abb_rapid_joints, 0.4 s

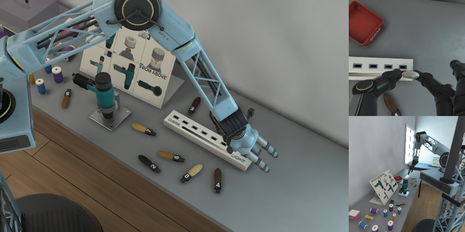R joints 2 61 -17 91 76 30 -26, 854 -119 99, 36 20 -91, 62 -78 7, 20, tips 0 -22 175, 30 100 174, 0 21 178, -30 100 174. Torso joints 654. Base. Camera 342 -1031 1456, 17 63 -76, 97 -25 1
MoveAbsJ [2.4,60.9,-16.7,91.1,76.1,29.8,-26.0], vmax, fine, tool0;
g_MoveTo 19.9;
Set_thumb [0.0,-22.3,175.0];
Set_index [30.3,100.0,173.6];
Set_middle [0.0,20.9,178.1];
Set_ring [-30.3,99.7,173.8];
Set_torso [654.0];
Set_base [0.0,0.0,0.0];

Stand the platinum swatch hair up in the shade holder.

MoveAbsJ [7.5,62.6,-11.7,89.7,82.0,34.0,-33.6], vmax, fine, tool0;
g_MoveTo 4.6;
Set_thumb [0.0,-18.1,173.5];
Set_index [30.3,100.7,173.7];
Set_middle [0.0,15.0,176.4];
Set_base [0.2,0.0,0.0];
